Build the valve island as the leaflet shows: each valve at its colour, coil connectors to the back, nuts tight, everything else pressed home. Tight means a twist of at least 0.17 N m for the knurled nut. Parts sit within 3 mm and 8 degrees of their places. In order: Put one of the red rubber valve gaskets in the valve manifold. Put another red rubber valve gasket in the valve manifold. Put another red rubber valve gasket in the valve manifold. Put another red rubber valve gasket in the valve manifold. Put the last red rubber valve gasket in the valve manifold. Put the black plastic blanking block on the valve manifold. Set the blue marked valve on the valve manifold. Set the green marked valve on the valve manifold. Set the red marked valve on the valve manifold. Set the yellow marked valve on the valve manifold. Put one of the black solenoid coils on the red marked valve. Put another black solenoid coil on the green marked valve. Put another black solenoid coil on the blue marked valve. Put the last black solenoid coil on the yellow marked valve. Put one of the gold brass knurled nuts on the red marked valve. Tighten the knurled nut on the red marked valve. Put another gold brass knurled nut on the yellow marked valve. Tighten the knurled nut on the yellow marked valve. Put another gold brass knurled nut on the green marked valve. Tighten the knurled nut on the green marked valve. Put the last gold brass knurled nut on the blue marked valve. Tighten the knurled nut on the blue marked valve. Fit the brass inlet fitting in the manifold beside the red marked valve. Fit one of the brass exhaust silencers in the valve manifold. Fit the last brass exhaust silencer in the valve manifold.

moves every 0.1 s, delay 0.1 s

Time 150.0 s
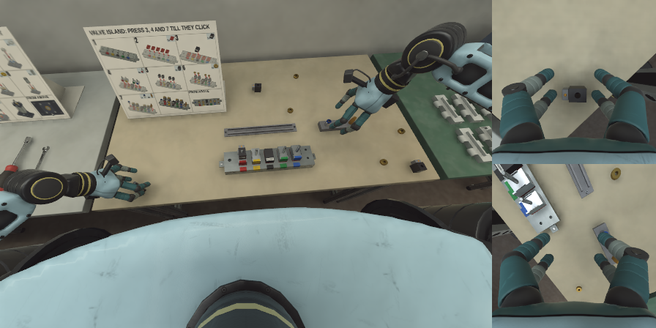C567 R575602332480598509541500591067t519458631i519542631m481541631r481459631e626548262 L410633292528590532575500434056t519536631i519464631m481464631r481537631e380555205

L500504499
hold
hold
hold
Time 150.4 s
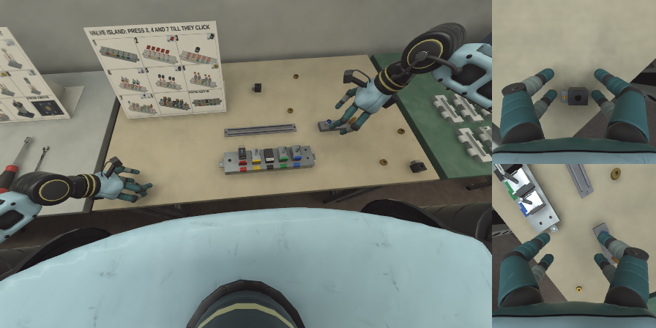C567 R575603332480598509541500591067t519458631i519542631m481541631r481459631e626548262 L410636292528590532575500434056t519536631i519464631m481464631r481537631e379554207

Lt500489500i500511500m500510500r500489500
Lt500497500i500505500m500505500r500495500
Lt500497500
Lt500495500i500505500m500505500r500495500
Lt500495500
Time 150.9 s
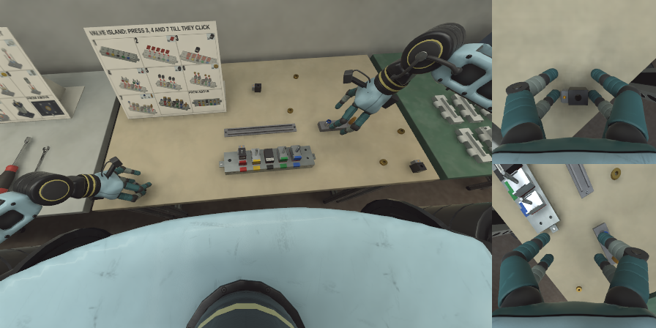C567 R575603332480598509541500591067t519458631i519542631m481541631r481459631e626548262 L410636292528591532575500434046t519531631i519469631m481470631r481531631e379554207

Lt500495500
Lt500498499i500504499m500504499r500496499
Lt500495499i500508498m500509498r500491498
Lt500499500i500501500m500502500r500497500
Li500498501m500502500
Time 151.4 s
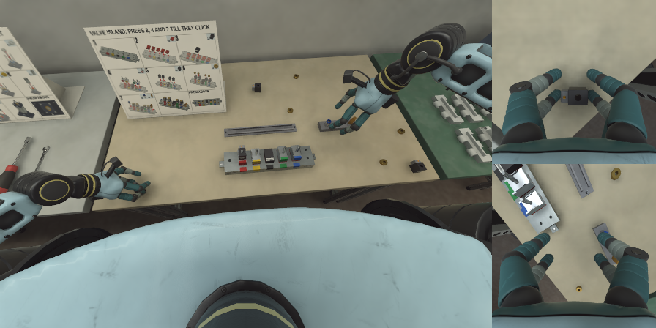C567 R575603332480598509541500591067t519458631i519542631m481541631r481459631e626548262 L410636292528591532575500434030t519524630i519477630m481473631r481528631e379554207

Lt500502501r500497500
Lm500503499r500496500
Lt500501500i500499500m500504499r500495500
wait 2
L503492500m500505499r500495499
L509484502500501500500r500494499
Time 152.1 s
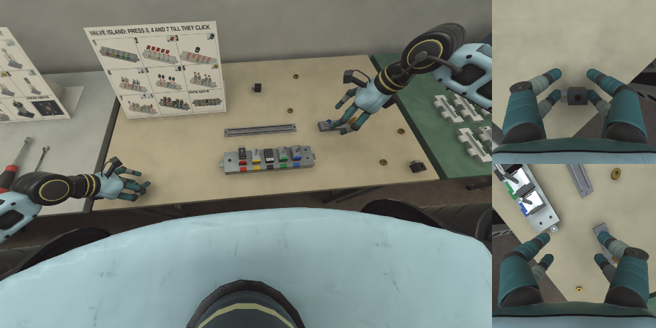C567 R575603332480598509541500591067t519458631i519542631m481541631r481459631e626548262 L410636292528591532575500434035t519526631i519474631m481473631r481527632e379554207

L526477509500504500500
L544474516500508500500m500506499
L561475523500511500500r500493498
L570477526500513500500
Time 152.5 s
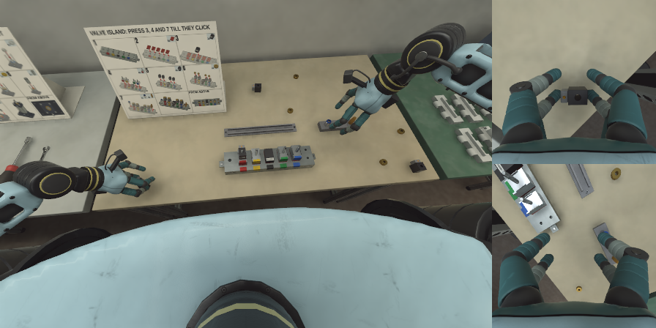C567 R575602332480598509541499591067t519458631i519542631m481541631r481459631e626548262 L421628296530591530571500430035t519526631i519474631m481473631r481527632e376553214

L574478527500513500500m500507499
L576478527501514500500r500493498
L577478526501514500500m500508499
Re500501500 L578478525501514499500e512483598
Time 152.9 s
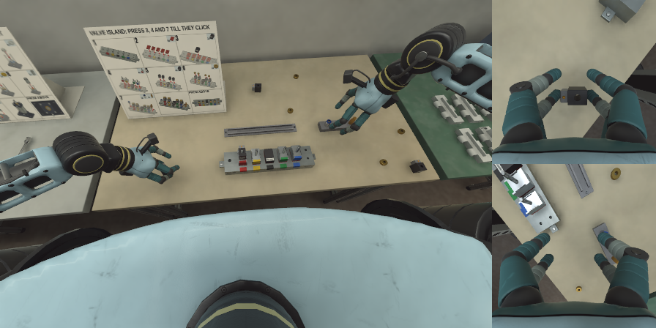C567 R575603332480598509541499591067t519458631i519542631m481541631r481459631e626548261 L444622305533591525560500420035t519526631i519474631m481472632r481527631e373550240

L579478523500514499500m500509498r500493498
L579478521500514499500r500492498
L579477519500514499500m500509498
L580477516501514499500m500509498e550482576
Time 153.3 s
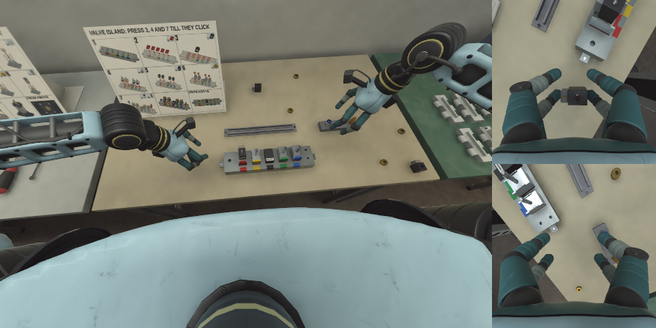C567 R575602332480598509541500591067t519458631i519542631m481541631r481459631e626548261 L465616311536591520549500413035t519526631i519474631m481473631r481527631e378546263

L581477513501514499500m500510498e557484569
L581477511501514499500r500491498e562487561
L581477509500514499500e563488552
L581478508500514499500m500510497e567492545
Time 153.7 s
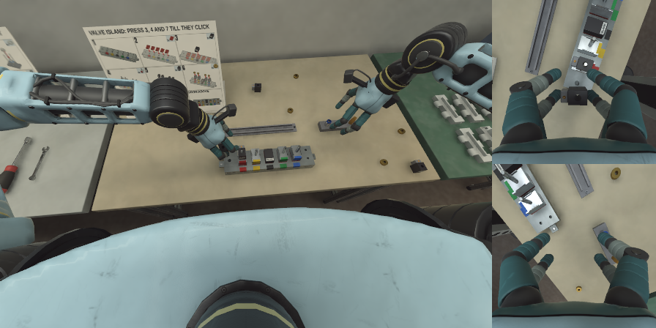C567 R575602332480598509541499591067t519458631i519542631m481541631r481459631e625548261 L490609315538591515535500406035t519526631i519474631m481473632r481527631e395540286

L582478506500514498500r500490498e570495538
L582480505501514498500m500511497e570498531
L580486504501514498500e573503525
L576494504501513499500e570507518
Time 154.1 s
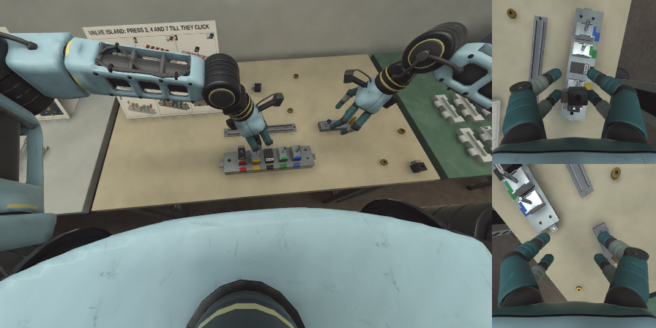C567 R575602332480598509541500591067t519458631i519542631m481541631r481459631e625548261 L519603317541591507519500402035t519526631i519474631m481473631r481527631e422538301

L563507503500511499500r500489498
L546519502501508499500m500511497
L527522501
L512520500501502498500m500512497r500488498
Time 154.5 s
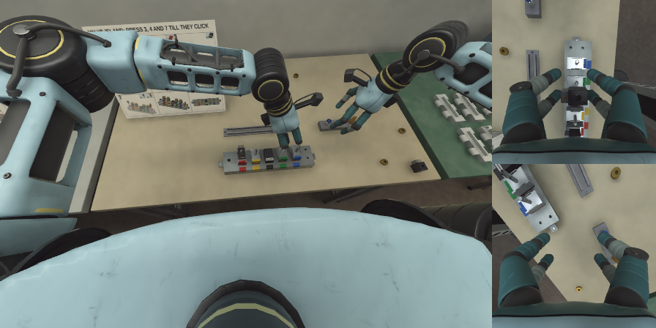C567 R575602332480598509541500591067t519458631i519542631m481541631r481459631e625547261 L535605318541591503509499400035t519526631i519474631m481474631r481527631e436541303

hold
L500506500
L499502500r500487497
hold
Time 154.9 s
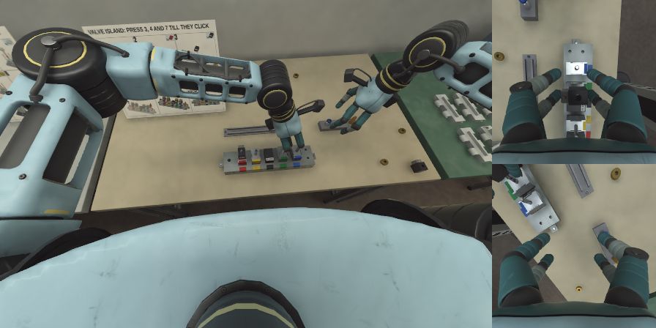C567 R575602332480598509541500591067t519458631i519542631m481541631r481459631e625548261 L537609318542591503508500400035t519526631i519474631m481474631r481527632e440544304

hold
Lm500513497
Lr500486496
hold
hold
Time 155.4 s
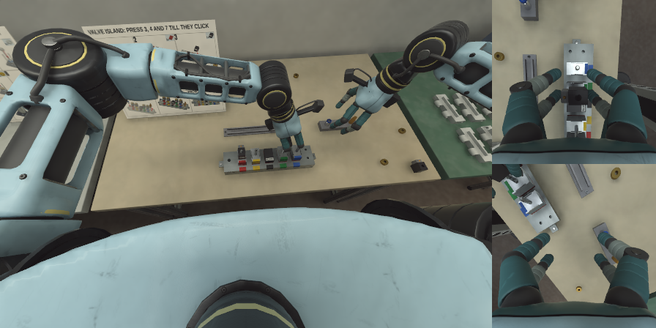C567 R575602332480598509541500591067t519458631i519542631m481541631r481459631e625548261 L537609318542591503508500400035t519526631i519474631m481473631r481527632e440544304

Lr500486496
hold
L498499498m500514497
Lr500486496
hold
Lm500515497
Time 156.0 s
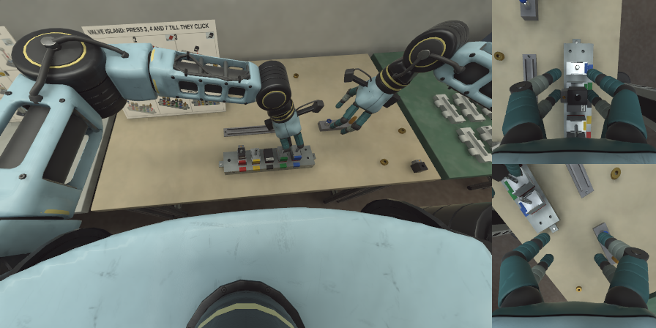C567 R575602332480598509541500591067t519458631i519542631m481541631r481459631e625548261 L537609318542591503508500400035t519526631i519474631m481473631r481526631e439544304

L499499499r500485496
Lr500485495
Lm500516496
hold
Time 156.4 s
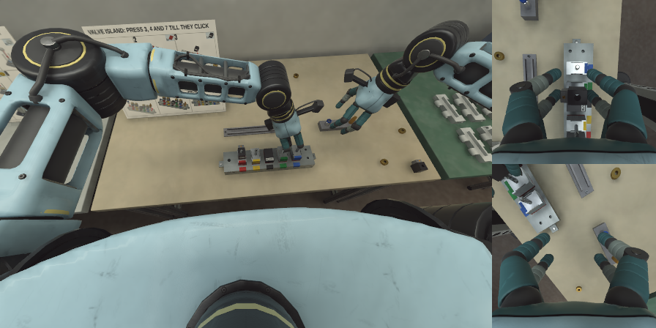C567 R575602332480598509541500591067t519458631i519542631m481541631r481459631e625548261 L537609318542591503508500400035t519526631i519474631m481473632r481526631e439544304

L500501498500501500500
L500503498500502500500
L500505498m500517495
L499506498
